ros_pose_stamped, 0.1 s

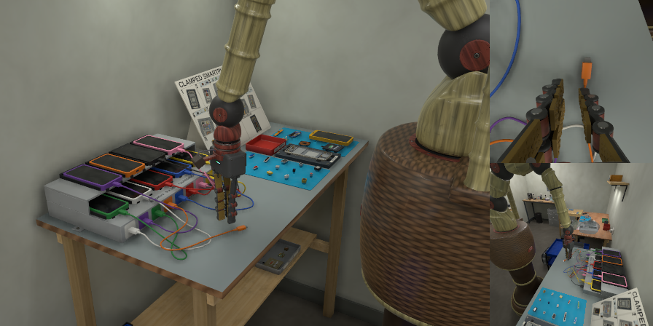R 528 79 45, 0 0 -100, -90 44 0, 18. Base. Camera -38 994 662, 45 -80 -40, -87 -50 1
pose: {position: {x: 0.5283, y: 0.0793, z: 0.0450}, orientation: {x: 0.529, y: -0.849, z: 0.000, w: 0.002}}
gripper: {position: 0.0179}
base: {forward: 0.0000, left: 0.0000, turn_left: 0.000}

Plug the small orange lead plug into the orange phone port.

pose: {position: {x: 0.5120, y: 0.0783, z: 0.0373}, orientation: {x: 0.476, y: -0.879, z: 0.000, w: 0.003}}
base: {forward: 0.0001, left: 0.0000, turn_left: 0.000}
